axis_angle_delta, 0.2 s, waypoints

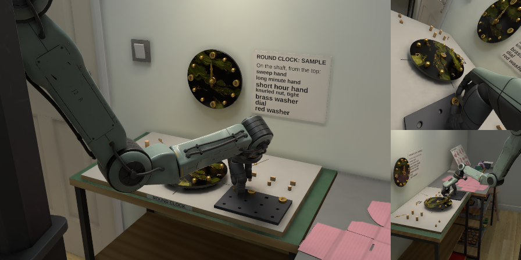R 518 -324 881, 0 0 -100, 95 32 1, 15, tips 22 32 129, 23 80 131, 8 52 89, -13 49 79. Base. Camera -572 -467 1517, 90 22 -38, 23 -97 -2

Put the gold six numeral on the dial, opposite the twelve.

position: 0.0 0.0 0.0; gripper: 1.2; thumb: 0.0 0.3 0.0; index: 0.0 -0.4 0.0; middle: 0.0 0.0 0.0; ring: 0.0 0.0 0.0
base: 0.0 0.0 0.0
